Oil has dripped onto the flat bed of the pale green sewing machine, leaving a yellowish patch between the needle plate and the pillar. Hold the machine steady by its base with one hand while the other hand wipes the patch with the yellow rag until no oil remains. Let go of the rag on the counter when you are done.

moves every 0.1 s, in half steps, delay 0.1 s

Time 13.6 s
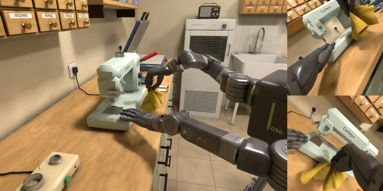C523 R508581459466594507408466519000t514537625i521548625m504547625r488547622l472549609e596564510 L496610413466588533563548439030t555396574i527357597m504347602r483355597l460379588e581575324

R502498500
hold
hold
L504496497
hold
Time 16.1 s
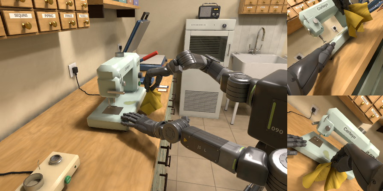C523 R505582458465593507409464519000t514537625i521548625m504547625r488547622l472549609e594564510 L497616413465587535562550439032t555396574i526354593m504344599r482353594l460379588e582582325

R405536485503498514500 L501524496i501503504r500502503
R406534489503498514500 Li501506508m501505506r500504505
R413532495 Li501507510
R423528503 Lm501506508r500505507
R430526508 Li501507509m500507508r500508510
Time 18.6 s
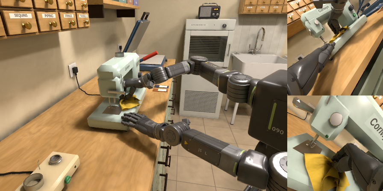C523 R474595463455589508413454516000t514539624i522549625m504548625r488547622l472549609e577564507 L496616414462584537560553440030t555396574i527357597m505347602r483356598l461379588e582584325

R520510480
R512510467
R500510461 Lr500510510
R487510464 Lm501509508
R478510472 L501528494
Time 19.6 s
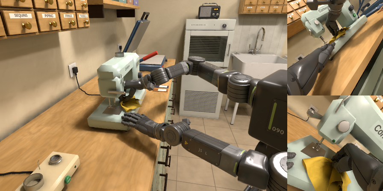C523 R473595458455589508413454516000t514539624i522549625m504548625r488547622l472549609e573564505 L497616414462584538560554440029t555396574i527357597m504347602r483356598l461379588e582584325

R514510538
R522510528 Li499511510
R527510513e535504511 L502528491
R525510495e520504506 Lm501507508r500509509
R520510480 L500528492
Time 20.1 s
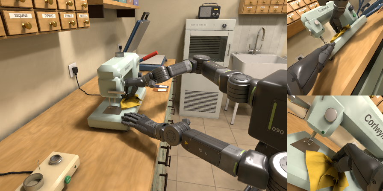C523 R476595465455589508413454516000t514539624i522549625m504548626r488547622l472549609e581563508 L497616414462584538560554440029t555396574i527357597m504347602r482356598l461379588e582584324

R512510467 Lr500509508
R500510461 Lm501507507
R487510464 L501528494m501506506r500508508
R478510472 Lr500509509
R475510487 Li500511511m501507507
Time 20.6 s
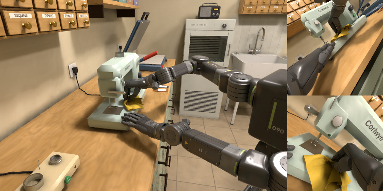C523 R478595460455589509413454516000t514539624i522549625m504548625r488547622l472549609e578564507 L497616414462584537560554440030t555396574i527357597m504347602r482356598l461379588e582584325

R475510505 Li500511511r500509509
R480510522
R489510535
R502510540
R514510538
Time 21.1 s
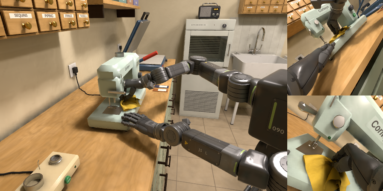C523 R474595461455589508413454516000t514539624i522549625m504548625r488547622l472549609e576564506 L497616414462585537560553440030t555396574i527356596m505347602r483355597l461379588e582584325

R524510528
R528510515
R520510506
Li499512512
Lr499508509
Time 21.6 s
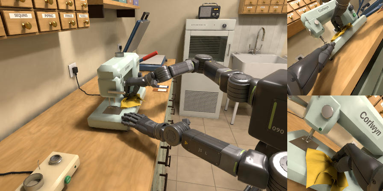C523 R478595467454589508413454516000t514539624i522549625m504548626r488547622l472549609e584562508 L497616414462584537560554440030t555396574i527356596m504347602r482355597l461379588e582584325

hold
hold
R508510488 Lr500507508
R514510477
R509510465 Lr500508508
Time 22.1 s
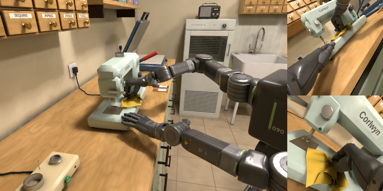C523 R479595467454589508413454516000t514539624i522549625m504548626r488547622l472549609e584562508 L497616414462584538560554440030t555396574i527356597m504347602r482355598l461379588e582584325

R498510462
R487510464 Lm501507506
R480510471 Lr500507507
R475510489e478510494 Lm501506506
R475510505e489510498
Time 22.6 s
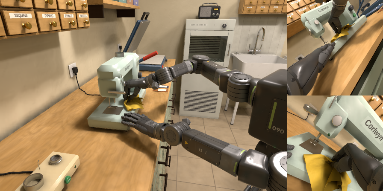C523 R478595460455589508413454516000t514539624i522549625m504548625r488547622l472549609e578563507 L497616414462584537560554440030t555396574i527356597m504347602r482355598l461379588e582584325

R480510522 Lr500508507
R489510535 Li500512512m500508508
R504510540 Lr500508508
R516510538 Lm500508508r500509509
R524510528 Lm500508509r500508508
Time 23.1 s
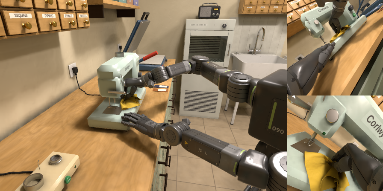C523 R475595465455589508413454516000t514539624i522549625m504548626r488547622l472549609e580564507 L497616414462585537560553440030t555396574i527356596m504347601r482355597l460379588e582584325

R527510513 Li500512511r500509509l499498497
R525510495 L500528492
R520510480 Lr500509509
R510510467 L500528492i499512511m501507508l500498497
R498510462
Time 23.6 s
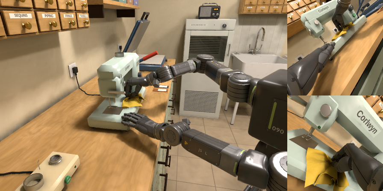C523 R481595467454589509413454516000t514539624i522549625m504548626r488547622l472549609e585563509 L497616414462584538560554440030t555396574i527356596m504347602r482355597l460379588e582584325

R487510464 Lr500509509
R478510472 L501528494i500513512m501506507
R475510487 Lm501507507r500509510
R475510505 Lm501506506
R482510522 Lm501507507r500509509
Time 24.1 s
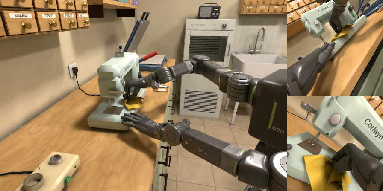C523 R477595462455589508413454516000t514539624i522549625m504548626r488547622l472549609e579563507 L497616414462584537560554440030t555396574i527357597m504347602r482355598l461379588e582584325

R490510533 Lm500506506r500508508
R510510531 L500528492m500507507r500509509
R526510517
R526510489 Li499513513
R519510462
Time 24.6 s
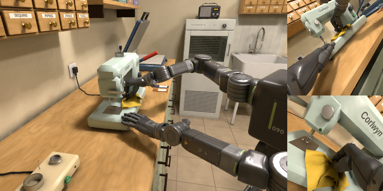C523 R478595467455589508413454516000t514539624i522549625m504548626r488547622l472549609e584562508 L497616414462584537560554440030t555396574i527357596m505347602r482355598l461379588e582584325

R512510449e479510496
R515510454e483508495
R519510484e511504504 Lr500509508
R526510517 Lm500507506
R532508536 L501528494i499513512m500507506
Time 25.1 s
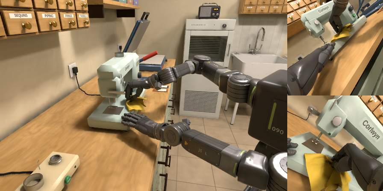C523 R482595460455589508413454516000t514539624i522549625m504548626r488547622l472549609e582563508 L497616414462584538559554440030t555396574i527356597m505347602r482355598l461379588e582584324

R538504537
R547492509
R559478478 L500528492492498489500m500506506
R572458465499500494500 Lr501508509
R580448472498500488500
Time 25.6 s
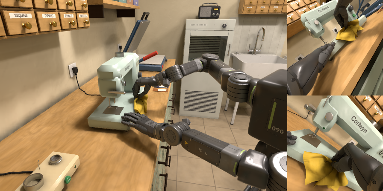C523 R495592463455589508412455516000t514539624i522549625m504548626r488547622l472549609e596561510 L497616414462584538559554440029t555396574i527357597m504347602r482356598l461379588e582584324

R572452483499498486500e545492499 Lm500505506
R555462489500498488500
R529478494498500492500 Lm500506507
R509492496 Lm500507508
Lm500506507
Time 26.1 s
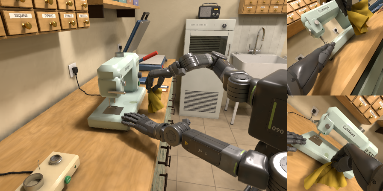C523 R509583460462592507409462516000t514539624i522549625m504548626r488547622l472549609e603559510 L497616414462584538560554440030t555396574i527357597m504347602r483355598l461379588e582584324

hold
hold
Lm500506506r500508508
hold
R495500497
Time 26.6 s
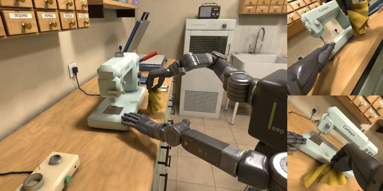C523 R509583460463593507409462517000t514539624i522549625m504548626r488547622l472549609e603559510 L497616414462584538559554440030t555396574i527357597m505347602r483355598l461379587e582584324

R493502495
hold
hold
hold
hold
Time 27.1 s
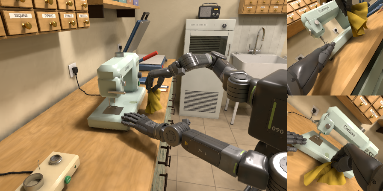C523 R508584460463593507409462517000t514539624i522549625m504548626r488547622l472549609e602559510 L497616414462584538559554440030t555396574i527357597m505347602r483355598l461379587e582584324

hold
Lr500508507
hold
Lm500505506
Lr500509508
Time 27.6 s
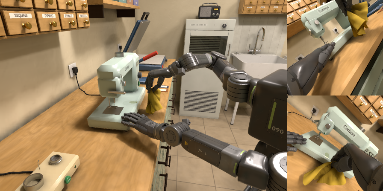C523 R508584460463593507409462517000t514539624i522549625m504548626r488547622l472549609e602559510 L497616414462584538560554440030t555396574i527357597m504347602r482355597l461379587e582584324

Lr500508508
Lm500504504
Lr500507508
hold
Lm500506506r500508509
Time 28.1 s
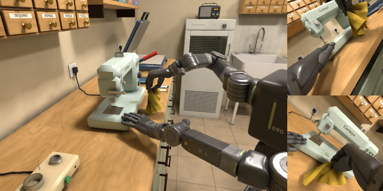C523 R508584460463593507409462517000t514539624i522549625m504548626r488547622l472549609e603559510 L497616414462584538560554440030t555396574i527356596m504346602r482355597l461379587e582584324

hold
hold
R477506497500498502500 Lr500509509
R454516497501498506500
R426528497502498512500
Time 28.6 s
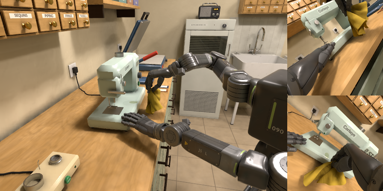C523 R507584460462592506409462516000t514539624i522549625m504548626r488547622l472549609e602559510 L497616414462584538560554440030t555396574i527356596m504347602r482355597l461379587e582584324

R407534496503498514500
R406536501502498510500 Li499514512
R413534505
R424528507
R435524509 Li499514513
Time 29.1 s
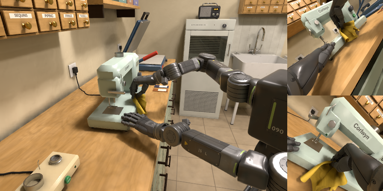C523 R487592461456589507412455514000t514539624i522549625m504548626r488547622l472549609e587561509 L496616414462584538559554440029t555396574i527357597m504347602r482355598l460378587e582584324

R465520517 Li499513513
R497514523 Lr500508508
R519512523 Li499514513
R527512511 Li499514513
R525512493e519506504
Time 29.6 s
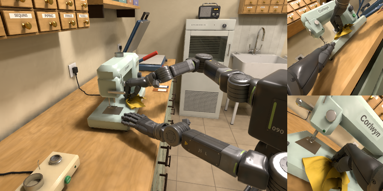C523 R480595465455589507412454514000t514539624i522549625m504548626r488547622l472549609e585561508 L497616414462584538560554440030t555396574i527356597m504347602r482355597l460378587e582584325

R522512477 Lm500505505
R511512465
R501512457
R488512460 Lm500505506
R479512468
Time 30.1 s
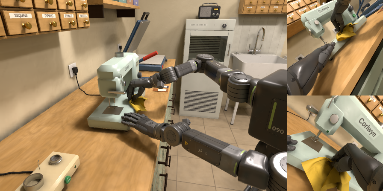C523 R484595461454589507413454514000t514539624i522550625m504548626r488547622l472549609e584562508 L497616414462584538560554440030t555396574i526357597m504347602r482355598l460378587e582584324

R474512485 L501528494
R476512501 Ll499498497
R481512518
R490512531 Lr501508508
R502512538 Lm501505505
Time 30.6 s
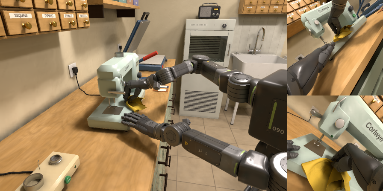C523 R479595458455589507412454514000t514539624i522550625m504548626r488547622l472549609e579563507 L497616414462584538560554441030t555396574i526356597m504347602r482355597l460378587e582584325

R513512536 Ll500498497
R524512526 L500526492
R529512511
R527512494
R522512479
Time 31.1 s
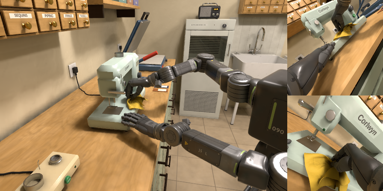C523 R483595465454589507412454514000t514540624i522550626m504549626r488547622l472549609e587561509 L497616414462584538560554440030t555396574i527357597m504347602r482355598l460379587e582584325

R511510465
R501510457 L501528494
R488512460
R479512468
R474512485
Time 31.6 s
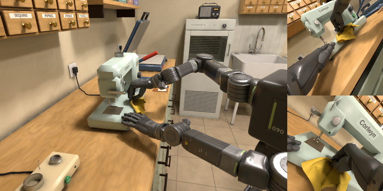C523 R485595459454589507412454514000t514540624i522550625m504548626r488547622l472549609e584562508 L497616414462584538560554441030t555396574i527357597m504347602r482355597l461379587e582585324

R476512501
R481512518 Li500514513
R490512531e519502504
R502512542e537502509
R513512542
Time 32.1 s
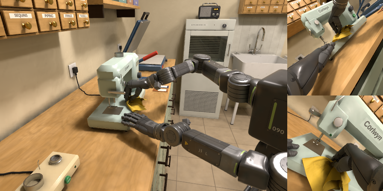C523 R480595460455589507412454514000t514540624i522550625m504549626r488547622l472549609e581562508 L497616414462584538560554441030t555396574i527356597m505347602r483355597l461379587e582585325

R513510512 Li499514513
R509512476
R505512452 L500528492
R504510448
R508510480
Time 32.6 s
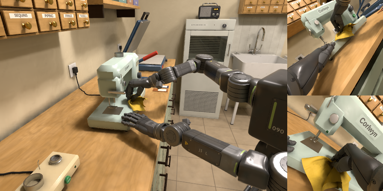C523 R483595461454589507412454515000t514540624i522550626m504549626r488547622l472549609e584562508 L497616414462584538560554441030t555396574i527357597m504347602r482355597l461379587e582584325

R513510516 L501526494
R521510541 Lm500504505
R527506541
R542494516
R559476488 Lr500508508
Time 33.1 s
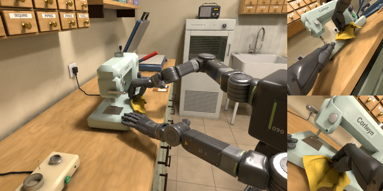C523 R487595464455589507412454514000t514540624i522550625m504548626r488547622l472549609e592560509 L497616414462584538560554440030t555396574i527357597m505346602r483355597l461379587e582584324

R573456477501500494500 L500528492m500504504
R580448482500500488500e557488501 Lm499504505
R571454488499500486500 Lm499503504r500507508
R553466491498500488500 Li499514513
R529480494 L501526494m500507507
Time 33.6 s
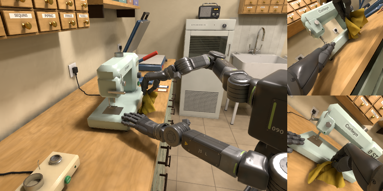C523 R506585461461592507409460515000t514540624i522550625m504548626r488547622l472549609e604558509 L497616414462584538560554440030t555396574i527356597m504346602r482355597l461379587e582585324

Lm500508508r500508508
Lm500507507
Lm500504504
Lm500503503r500507507
Lm500504503
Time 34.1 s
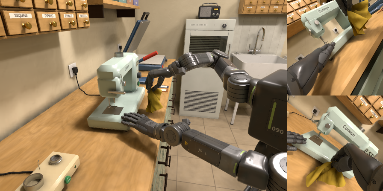C523 R508584461463593506409462515000t514540624i522550625m504548626r488547622l472549609e605557509 L497616414462584538560554441030t555396574i527357597m504347602r482355598l460379587e582585324

hold
hold
Lm500505505
R497500496
hold
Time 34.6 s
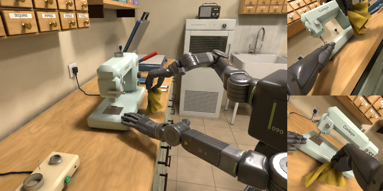C523 R508584461463593506409462515000t514540624i522550625m504548626r488547622l472549609e605557509 L497616414462584538560554440030t555396574i527356597m504347601r482355597l460378587e582585324

hold
Lr500508507
hold
Lm500505506
Li499515513r500509508
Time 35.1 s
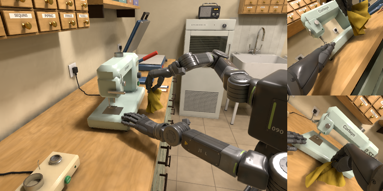C523 R508584461463593506409462515000t514540624i522550625m504548626r488547622l472549609e605557509 L497616414462584538560554440030t555396574i527356597m504347601r482355597l460378587e582585324

hold
Lm501504505
Lr501508508
Lr501507508
hold
